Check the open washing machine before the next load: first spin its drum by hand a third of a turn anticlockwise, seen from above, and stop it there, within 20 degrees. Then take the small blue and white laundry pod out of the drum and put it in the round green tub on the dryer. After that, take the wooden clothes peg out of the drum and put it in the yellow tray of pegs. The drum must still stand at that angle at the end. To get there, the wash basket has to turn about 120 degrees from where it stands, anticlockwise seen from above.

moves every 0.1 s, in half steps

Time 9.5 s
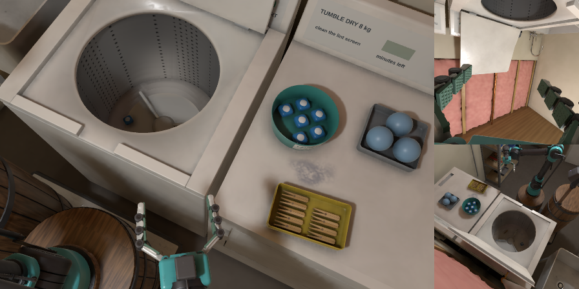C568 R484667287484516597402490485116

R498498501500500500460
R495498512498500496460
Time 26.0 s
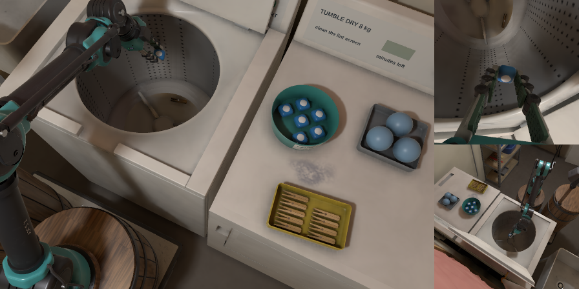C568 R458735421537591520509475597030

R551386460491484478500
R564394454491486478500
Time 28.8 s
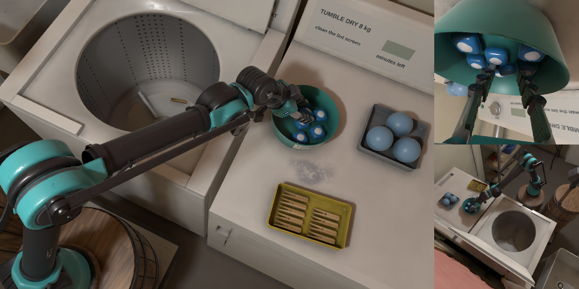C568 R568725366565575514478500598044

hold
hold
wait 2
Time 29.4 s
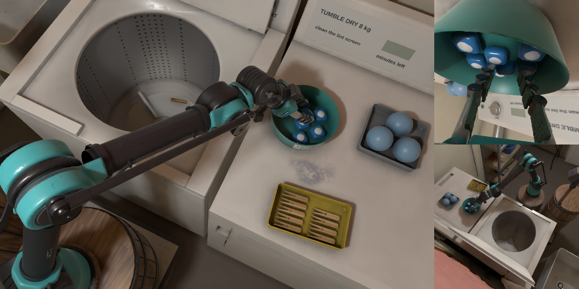C568 R567724366565575514478500598044

R469432496
R454414499
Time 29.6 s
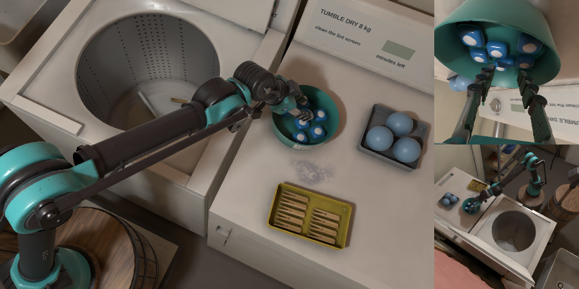C568 R564718366565575514478500598044

R429416512
R408430527502502499491
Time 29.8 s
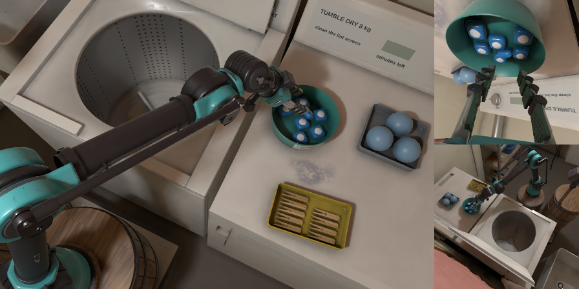C568 R558709367565575514478500598044

R393452541
R387474551504504500500
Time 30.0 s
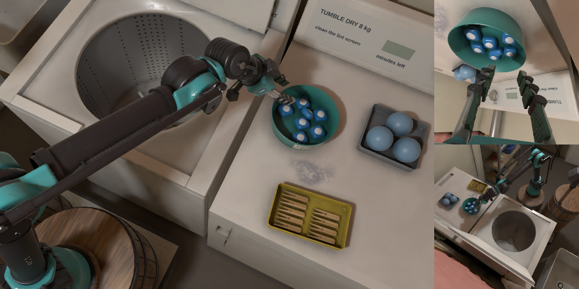C568 R547703371565575514479499598044

R385486557506508504500
R385490557509512504500
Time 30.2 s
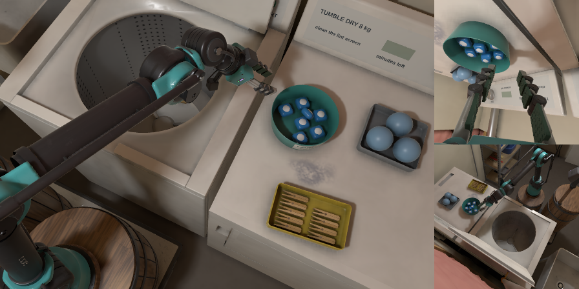C568 R534702377565575514482497598040

R385490557510514506500
R385490557513516507500
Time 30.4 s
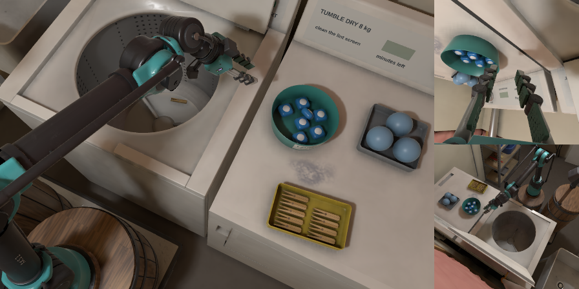C568 R522701383565575513487493599035

R386494559515518508500
R386502559516520510500
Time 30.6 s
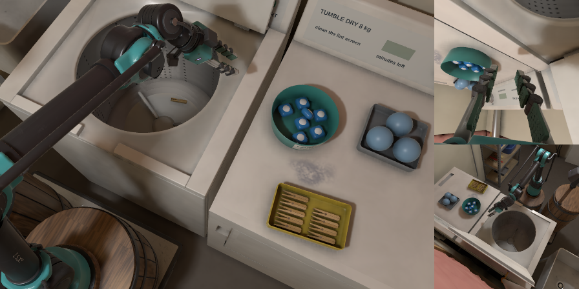C568 R510701390564576513494488599035

R389510559518524509500
R392520560519528511500
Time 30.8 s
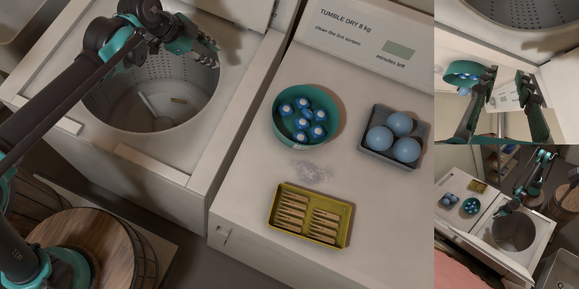C568 R498702396563577513503481598035

R394534561522530511500
R399546561523532510500
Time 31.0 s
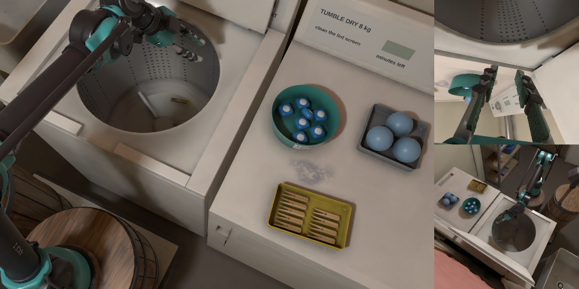C568 R487705403561578512515474595035

R409560560524534512500
R419576557525538514500
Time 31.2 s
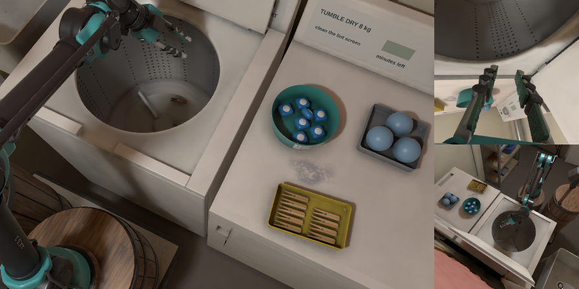C568 R477712409560579511528466590035

R431590554528542515500
R442598550528544515500
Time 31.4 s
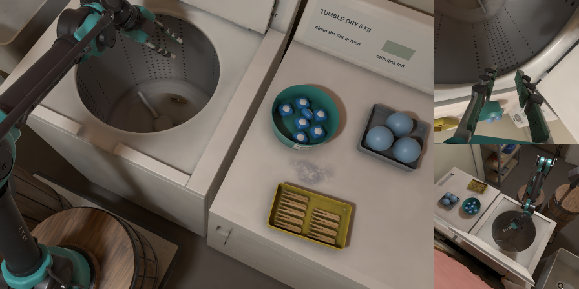C568 R470721415558581510543459581035

R457604543527546513500
R469606536527548513500
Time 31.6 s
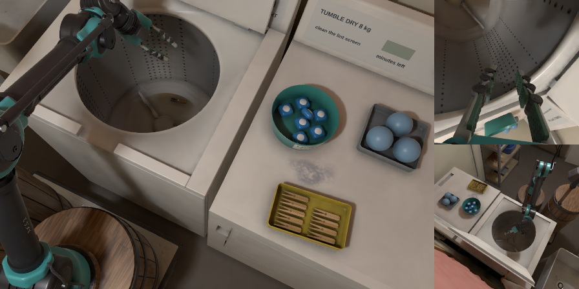C568 R465733420556582509557454568035

R479604529528548515500
R486602525527548513500
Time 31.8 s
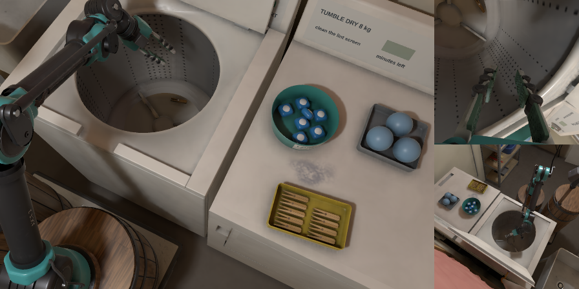C568 R463745424553584507570451551035

R493598522524548512500
R497596520524548512500
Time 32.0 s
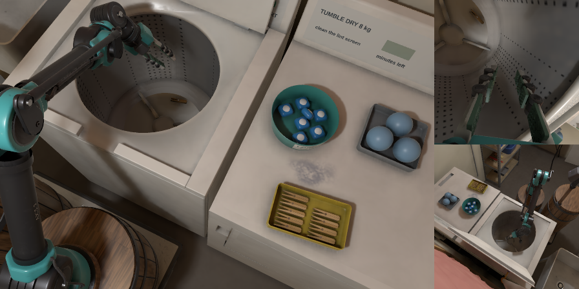C568 R462756426551586506580450533035

R500592518524550512500
R499588516524550512500
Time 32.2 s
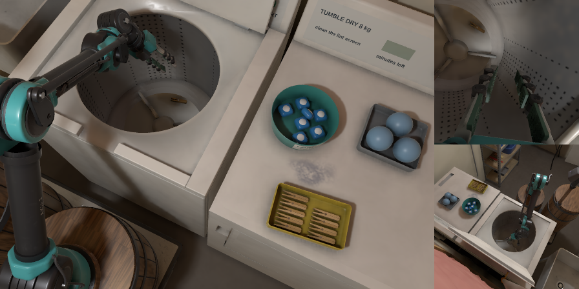C568 R462766428549587505586451513035

R499586516523550510500
R499584516523550510500
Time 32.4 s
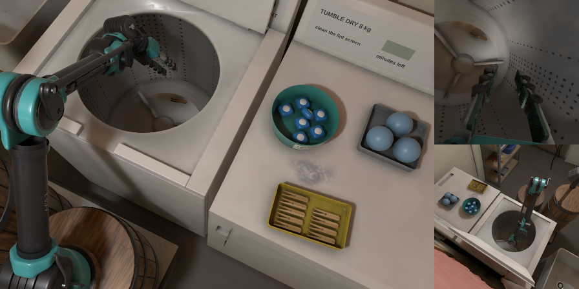C568 R462776430546589504589454492035

R501582515522552511500
R500580513521552510500
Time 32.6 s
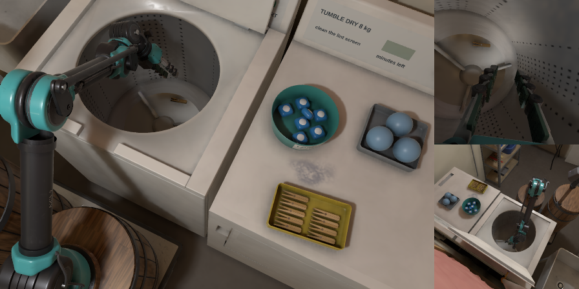C568 R462785432543590503587459472035

R500580513520552508500
R500576513520552508500
